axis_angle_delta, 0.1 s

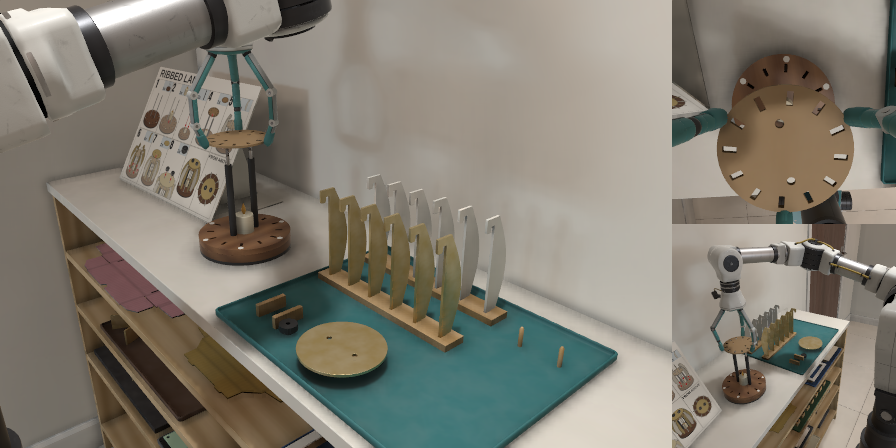R 514 155 215, 1 -1 -100, -49 -87 0, 107, tips 0 -58 199, 52 31 200, -52 30 200. Base. Camera 59 -778 478, 54 75 -39, 81 -58 -1

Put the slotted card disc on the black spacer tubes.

position: 0.1 0.1 -0.3; gripper: 9.2; thumb: 0.0 2.5 -0.1; index: -3.4 -2.0 -0.4; middle: 3.3 -2.0 -0.4
base: 0.0 0.0 0.0
